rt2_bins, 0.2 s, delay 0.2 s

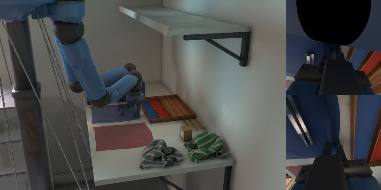R 422 113 13, 0 0 -100, 100 -7 0, 21. L 438 275 13, 0 0 -100, 100 -8 0, 22. Base. Camera 9 -1374 709, 28 90 -35, 95 -30 -1

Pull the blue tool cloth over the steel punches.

0 126 128 128 128 129 128 224 126 128 128 127 129 128 228 128 128 128
